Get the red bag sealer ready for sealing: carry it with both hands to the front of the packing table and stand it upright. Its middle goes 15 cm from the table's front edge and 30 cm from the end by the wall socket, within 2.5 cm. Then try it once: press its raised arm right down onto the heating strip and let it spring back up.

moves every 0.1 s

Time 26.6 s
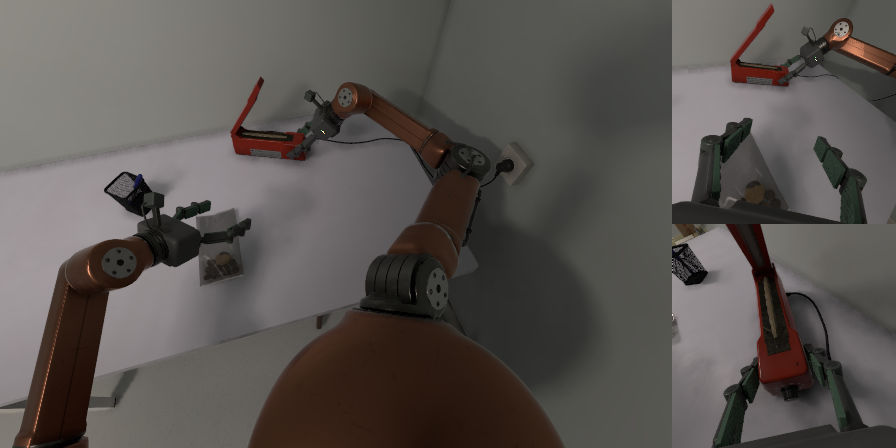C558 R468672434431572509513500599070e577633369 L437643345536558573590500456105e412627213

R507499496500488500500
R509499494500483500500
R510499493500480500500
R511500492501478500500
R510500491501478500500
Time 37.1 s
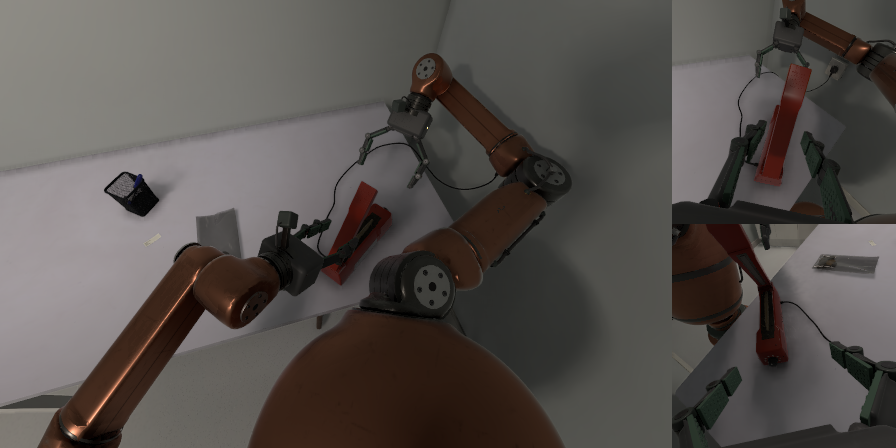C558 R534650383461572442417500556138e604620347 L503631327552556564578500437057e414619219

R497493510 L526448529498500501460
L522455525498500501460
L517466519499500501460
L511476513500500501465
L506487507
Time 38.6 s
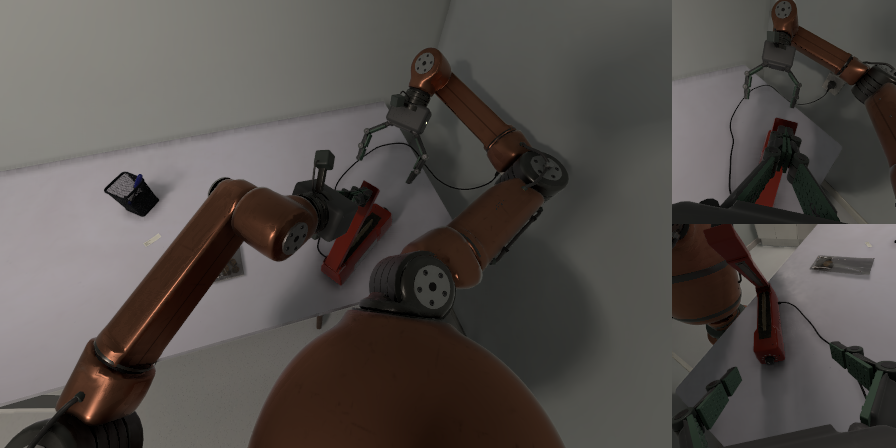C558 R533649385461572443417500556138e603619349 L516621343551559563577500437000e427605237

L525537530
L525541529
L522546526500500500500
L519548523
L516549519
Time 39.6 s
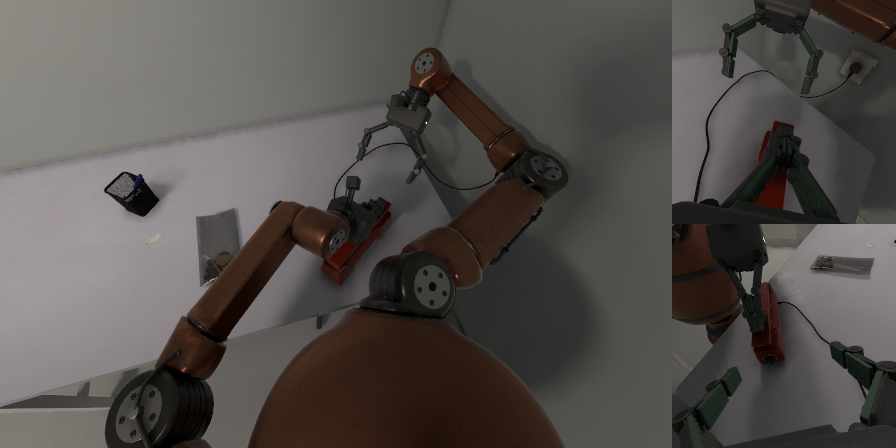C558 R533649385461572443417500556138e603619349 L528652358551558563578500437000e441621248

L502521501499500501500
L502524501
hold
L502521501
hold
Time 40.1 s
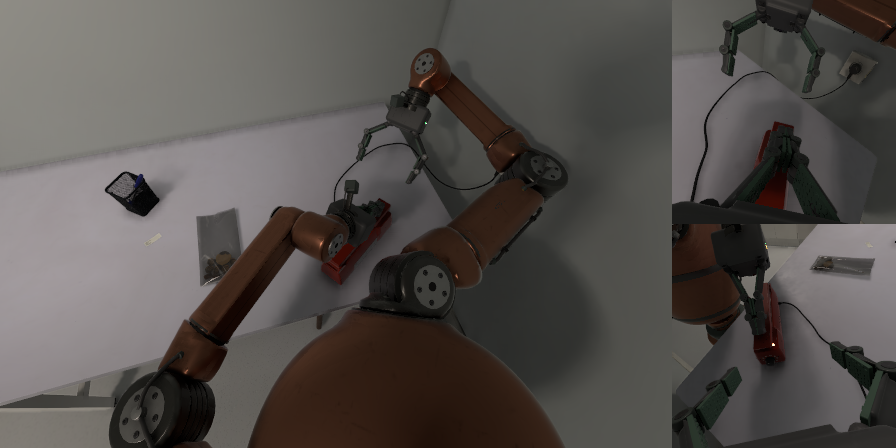C558 R533649385461573443417500556138e603619350 L529654359552556564578500437000e441624249

hold
L501515501
L501509500
L500496499
L498482497
L495466492
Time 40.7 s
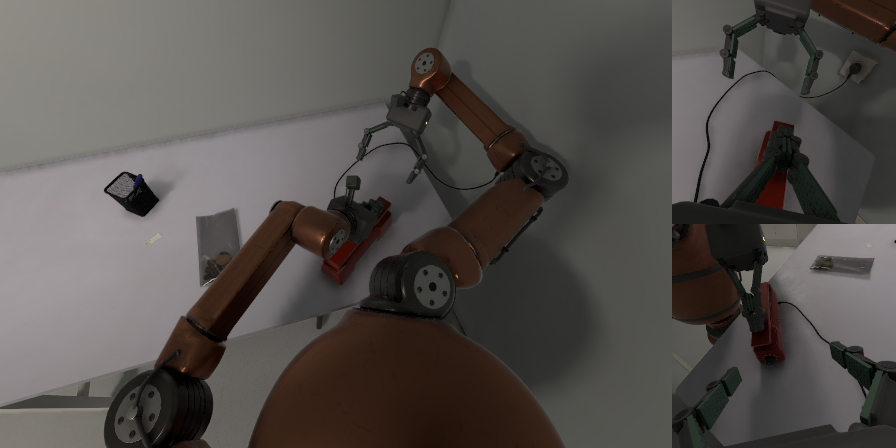C558 R533649384461572443417500556138e603619349 L528651358551559563578500437000e441621248

L490449486
L484438479
L480439474
L476442469
L472446464501500499540
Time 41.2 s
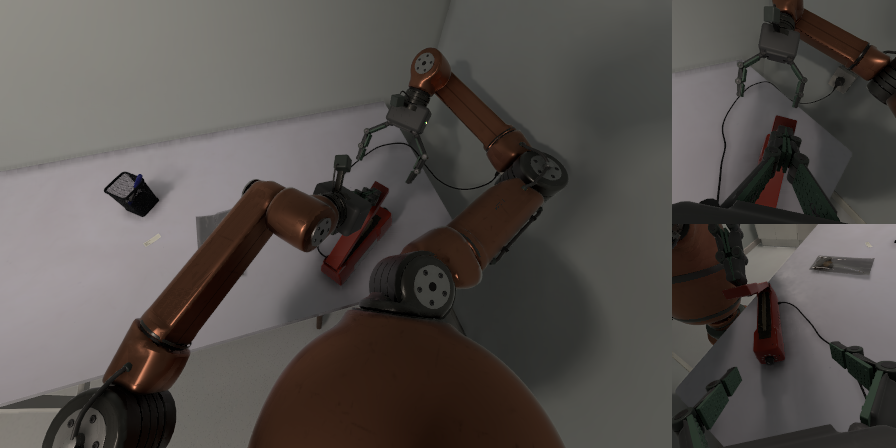C558 R533649384461572443417500556138e603619349 L522631350550560563578500437000e434608244

L469450460501500499540
L467453458501500499540
L467453458500501500540
L469453459500501500540
L472457463500501500540
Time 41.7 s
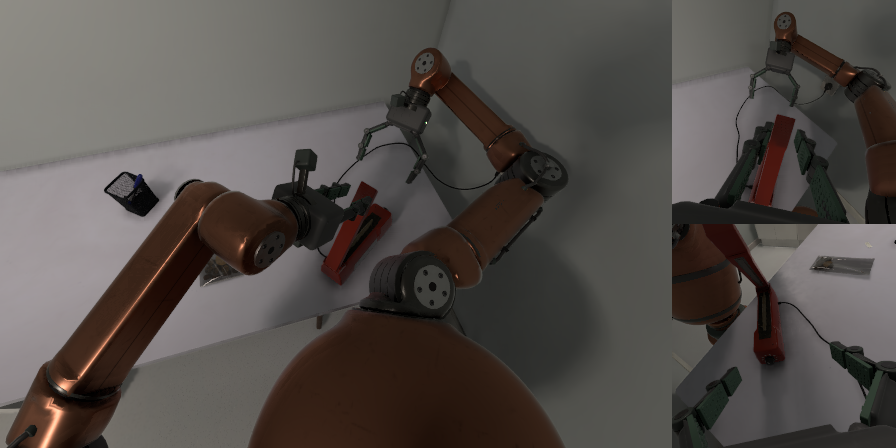C558 R533649385461572443417500556138e603619349 L508610333551559563578500437040e422601231

L476463468500500500540
L482472476500500500540
L488481483499500500540
L494489490499501500540
L497495495500501500540
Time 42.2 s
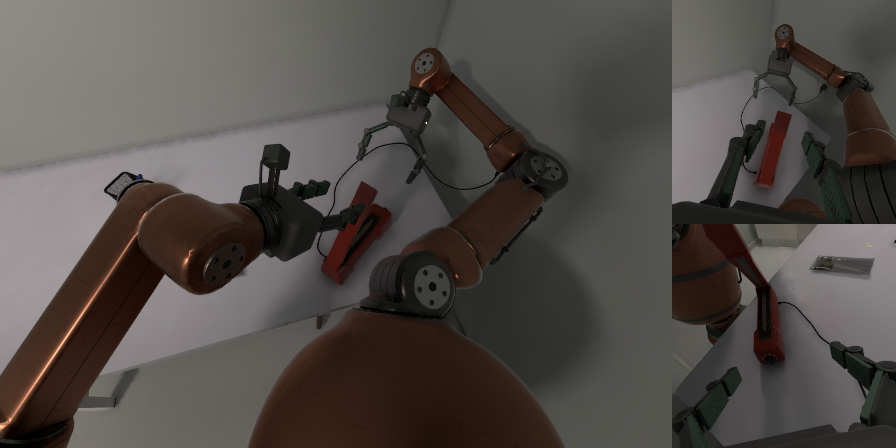C558 R533649385461572443417500556138e603619349 L502601326551559563578500437064e417597223

L499498498500500500540
L500500499500500500540
L500499499500500500540
L500500499500500500540
L500500500500500500538
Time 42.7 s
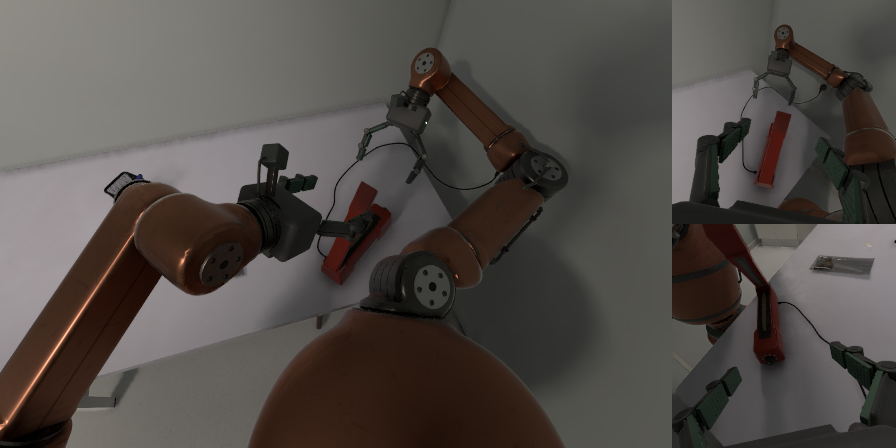C558 R533649384461572443417500556138e603619349 L502600325551559563578500437109e416596223

L500500500
hold
hold
hold
hold
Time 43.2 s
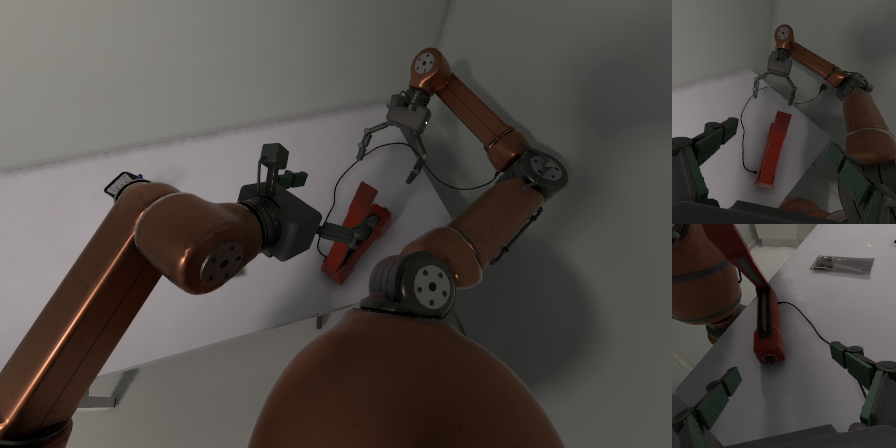C558 R533649385461572443417500556138e603619349 L502601325551559563578500437138e417596223

hold
hold
hold
hold
hold
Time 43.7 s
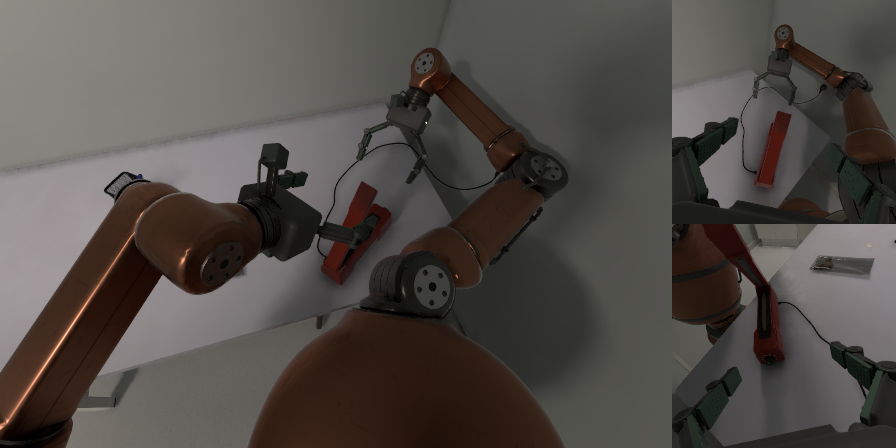C558 R533649385461572443417500556138e603619349 L502601325551559563578500437138e417596223

done
